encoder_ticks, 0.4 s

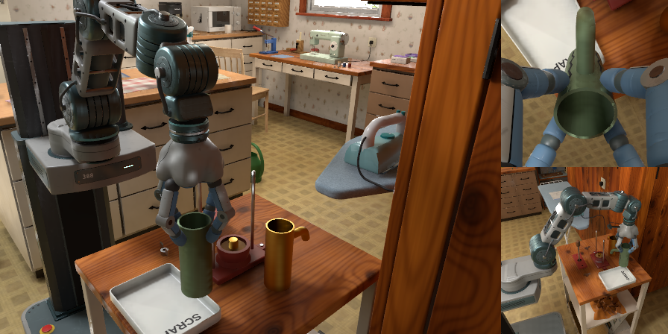R joints -1 -1 31 79 0 70 -19, 673 12 199, 0 0 -100, 94 35 0, 50, tips 0 -33 156, 34 0 157, 0 36 157, -35 0 157. Torso joints 586. Camera 1191 -279 564, -72 57 -40, 62 79 2
2042,2041,2398,2949,2043,2844,1834,50,0,-33,156,34,0,157,0,36,157,-35,0,157,586

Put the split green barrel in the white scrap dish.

2079,2060,2326,3103,2047,2761,1809,35,0,-8,145,-7,3,133,-1,-9,131,7,3,132,586
